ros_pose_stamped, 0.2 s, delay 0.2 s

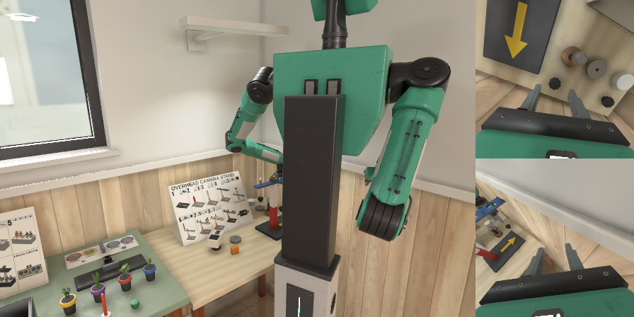R 358 -119 333, 71 30 -64, 39 -92 0, 43. L 548 381 111, -5 1 -100, 18 98 0, 56. Base. Camera -906 -241 766, 82 52 -26, 53 -85 -3
right_pose: {position: {x: 0.3578, y: -0.1186, z: 0.3334}, orientation: {x: -0.888, y: -0.180, z: -0.414, w: 0.085}}
right_gripper: {position: 0.0426}
left_pose: {position: {x: 0.5481, y: 0.3814, z: 0.1111}, orientation: {x: -0.089, y: -0.996, z: -0.004, w: 0.025}}
left_gripper: {position: 0.0564}
base: {forward: 0.0000, left: 0.0000, turn_left: 0.000}

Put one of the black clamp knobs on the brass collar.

right_pose: {position: {x: 0.3581, y: -0.1185, z: 0.3334}, orientation: {x: -0.888, y: -0.180, z: -0.414, w: 0.085}}
left_pose: {position: {x: 0.5606, y: 0.3751, z: 0.0819}, orientation: {x: -0.120, y: -0.993, z: -0.002, w: -0.002}}
